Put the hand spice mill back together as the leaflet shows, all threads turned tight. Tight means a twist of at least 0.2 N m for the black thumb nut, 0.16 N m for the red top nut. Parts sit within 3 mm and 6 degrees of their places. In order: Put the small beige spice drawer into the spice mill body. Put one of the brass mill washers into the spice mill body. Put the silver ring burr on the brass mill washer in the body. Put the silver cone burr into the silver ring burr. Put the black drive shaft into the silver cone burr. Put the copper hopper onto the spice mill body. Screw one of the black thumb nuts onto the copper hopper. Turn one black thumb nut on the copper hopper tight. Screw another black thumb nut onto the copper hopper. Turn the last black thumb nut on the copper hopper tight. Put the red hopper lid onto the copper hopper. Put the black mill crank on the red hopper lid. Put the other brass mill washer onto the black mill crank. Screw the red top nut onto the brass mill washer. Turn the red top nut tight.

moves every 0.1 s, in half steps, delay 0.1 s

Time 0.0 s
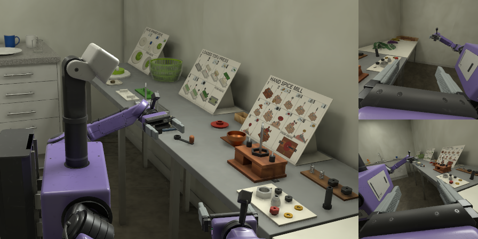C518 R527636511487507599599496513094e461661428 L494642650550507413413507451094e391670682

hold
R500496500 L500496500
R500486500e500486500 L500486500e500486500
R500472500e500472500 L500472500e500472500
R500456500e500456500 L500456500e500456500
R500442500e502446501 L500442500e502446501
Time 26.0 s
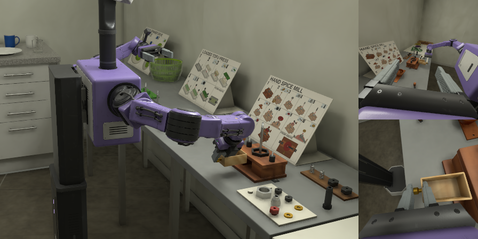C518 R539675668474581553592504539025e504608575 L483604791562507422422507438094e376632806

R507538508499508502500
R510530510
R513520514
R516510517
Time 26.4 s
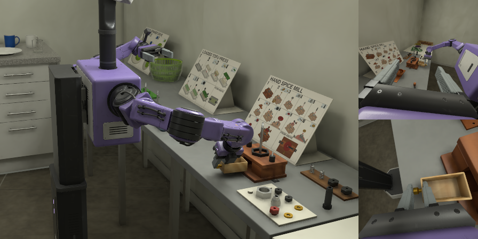C518 R540680669475581554594506534025e506608576 L483604791562507422422507438094e376632806

R517504518
R519500519
R520500513500496500500
R522500505500492500500
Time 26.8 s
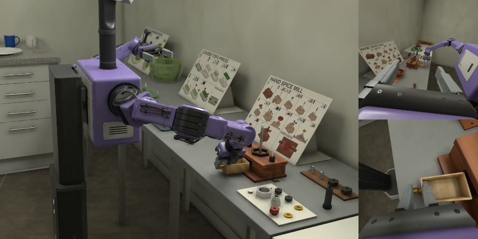C518 R542682672476581554594506534025e509606579 L483604791562507422422507438094e376632806

R528500499500484500500
R536500496500480500500
R549502501500480500500
R558502510500484500500
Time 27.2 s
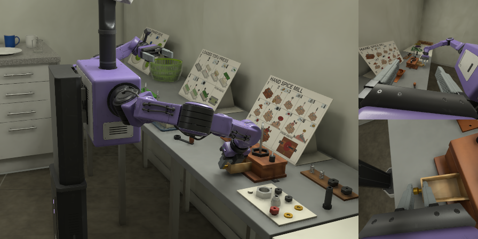C518 R547682672472581552592506540025e513605583 L483604791562507422422507438094e376632806

R560502518
R557502521
R544502519
R529502513
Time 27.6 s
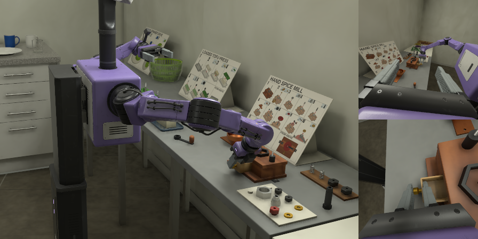C518 R555682674468580550588506546025e520604591 L483604791563507422422507438094e376632806

hold
R508502502
hold
hold
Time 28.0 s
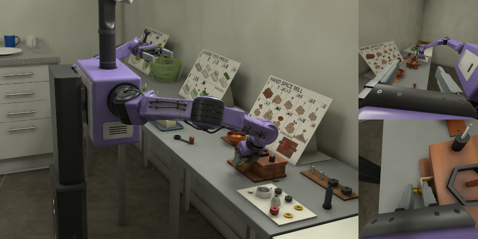C518 R559682676468580550588506546025e522604594 L483604791562507422422507438094e376632806

hold
hold
R500504500498500499510
R500504500498500499508
R500502500
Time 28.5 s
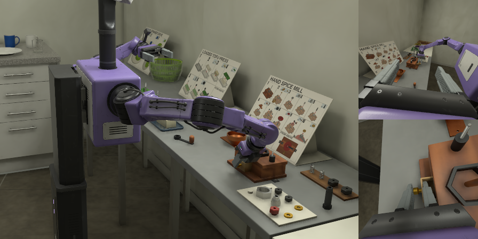C518 R559682676468580550588506546034e522604594 L483604791562507422422507438094e376632806

hold
R500492500
R500480500
R498464499
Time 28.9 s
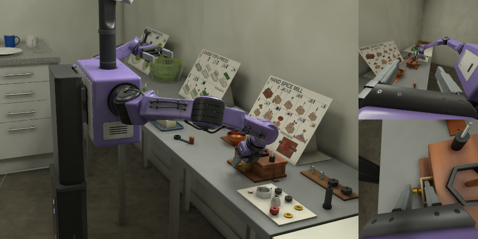C518 R559682676468581550588506546033e522604594 L483604791562507422422507438094e376632806

R495450497
R480450491501500498500
R460464481503500495500
R444486473504500493500
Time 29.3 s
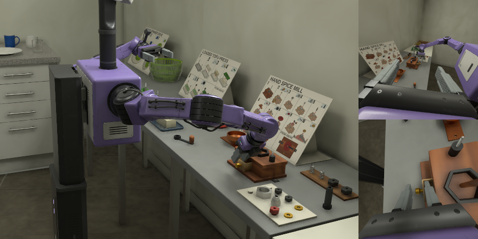C518 R559676676469581550588506546033e520602592 L483604791562507422422507438094e376632806

R437508469505498491500
R448528475504498493467
R469546486
R496552500
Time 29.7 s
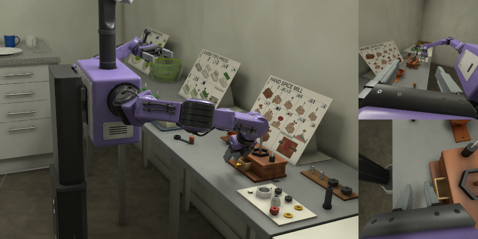C518 R550675671472581552589501547018e513604583 L483604791562507422422507438094e376632806

R519542510
R536524517
R545510522
R549504524
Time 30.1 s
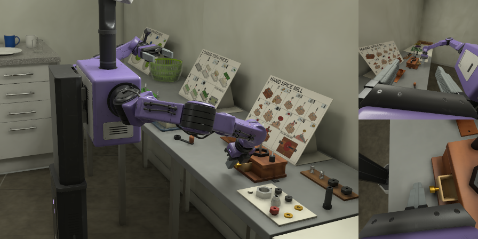C518 R551682672472581552588500547000e515605585 L483604791562507422422507438094e376632806

R549500524
R542500520
R531500514
R520500509
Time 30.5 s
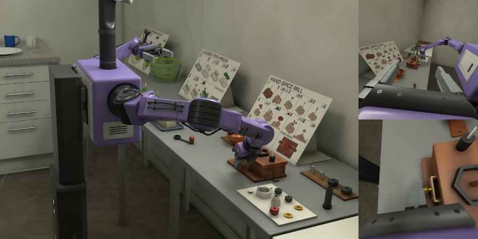C518 R558682675472581552588500547000e520605591 L483604791563507422422507438094e376632806

hold
hold
hold
hold
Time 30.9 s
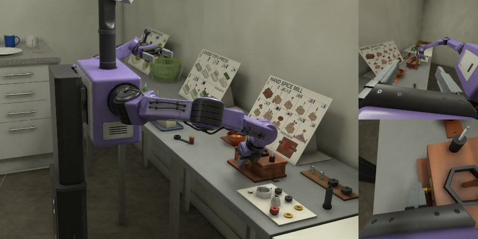C518 R560682676472581552588500547000e521605593 L483604791562507422422507438094e376632806

R493492496
R484482492
R474456489
R473432486
R478414486502504501500
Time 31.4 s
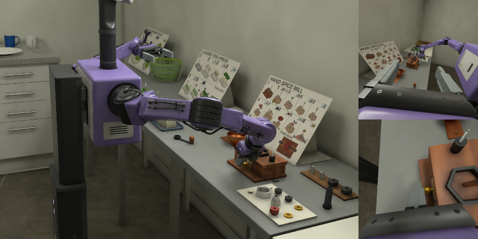C518 R559680676473581552588500547000e520604591 L483604791562507422422507438094e376632806

R487414482502506501500
R502434471504516502500
R516460457504526502500
R537482434505544503500
